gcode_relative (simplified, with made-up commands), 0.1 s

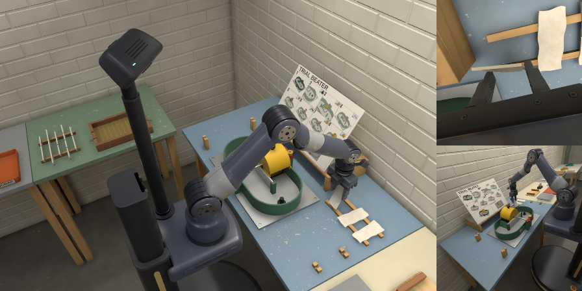R 596 -93 82, 0 -1 -100, 8 -100 1, 51. Base. Camera -169 -756 1212, 28 69 -67, 90 -44 -7

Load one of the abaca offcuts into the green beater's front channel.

G91 G1 X-18.7 Y8.1 Z7.4 A0.0 B-0.1 C5.2 S45.9
